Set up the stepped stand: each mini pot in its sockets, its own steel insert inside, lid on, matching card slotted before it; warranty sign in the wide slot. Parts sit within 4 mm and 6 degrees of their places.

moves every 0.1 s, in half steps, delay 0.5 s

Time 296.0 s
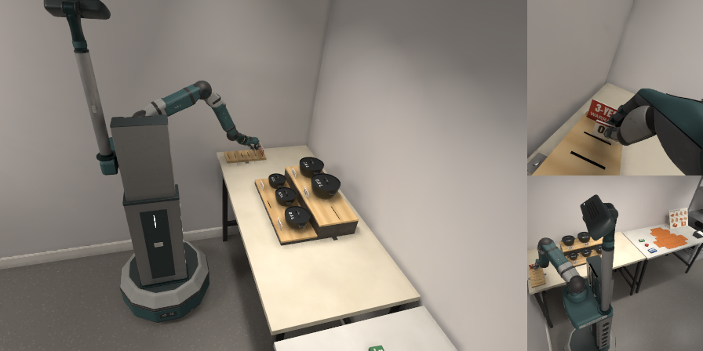C534 R501768715514590542595476519000t515540624i522552626m504555625e430653660

R498498496
hold
hold
hold
hold
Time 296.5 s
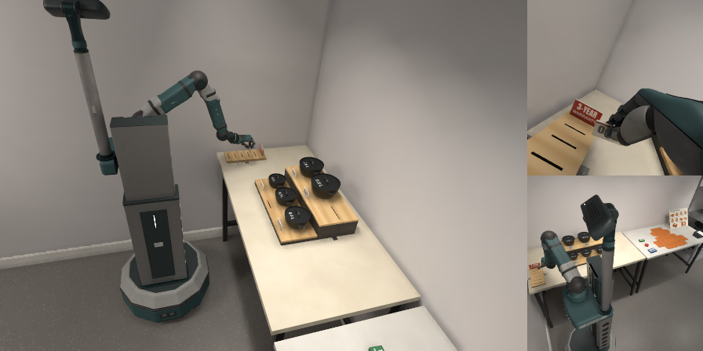C534 R494756699527588539591463520000t515540624i521552626m504555625e427640653

B495500500
B487500500
B477500500
B468500500
B460500500
B452500500
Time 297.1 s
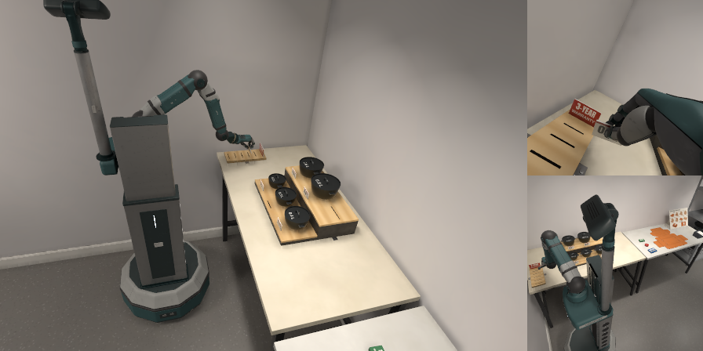C534 R494756698527588538591463521000t515540624i521552626m504555625e426639653

B445500500
B439500500
B435500500
B432500500
B430500500
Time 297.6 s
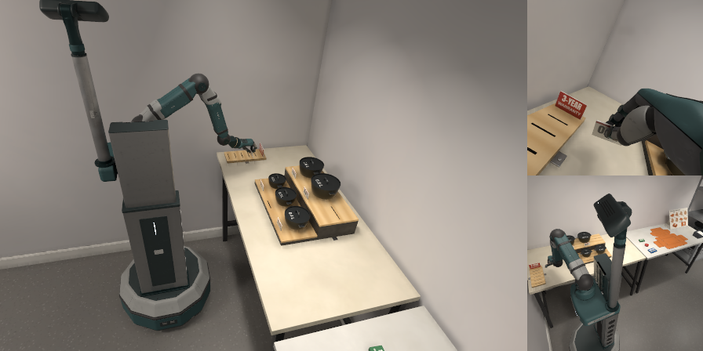C534 R498756683527588538591463521000t515540624i521552626m504555625e430639640

B430500500
B431500499
B433500499
B436500500
B441500500
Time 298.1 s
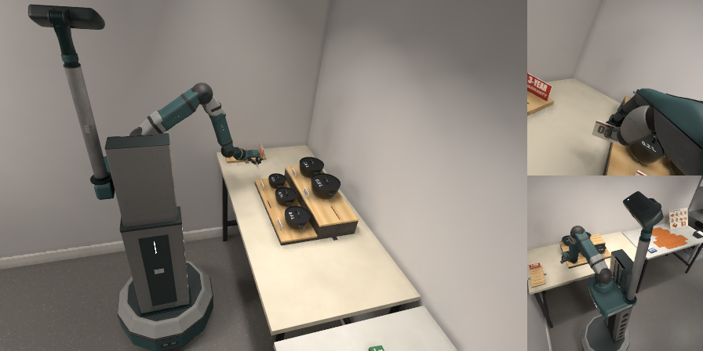C534 R507756650527588538591463521000t515540624i521552626m504555625e439639608

B446500500
B454500500
B462500500
B470500500
B479500500
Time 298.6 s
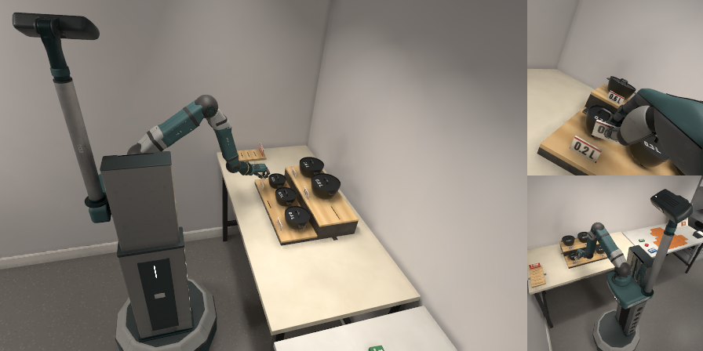C534 R517756615527588538591463521000t515540624i521552626m504555625e449639573

B489500500
hold
Rt502511496
hold
hold
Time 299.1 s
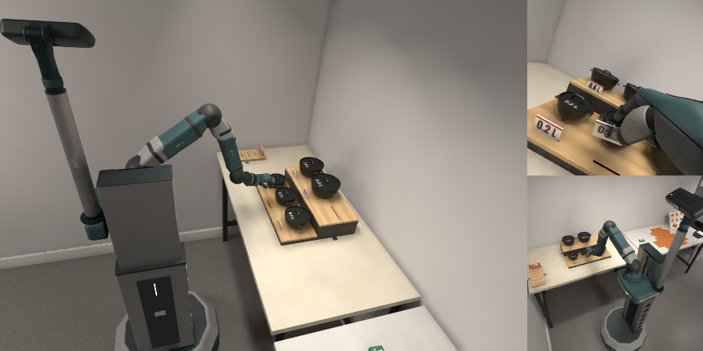C534 R522756595527588538591463521000t515540624i521552626m504555625e455639551

R504512484502506504500
R508526474504510506500
R509540472506510506500
R508550476504508504500
R504550484502504502500
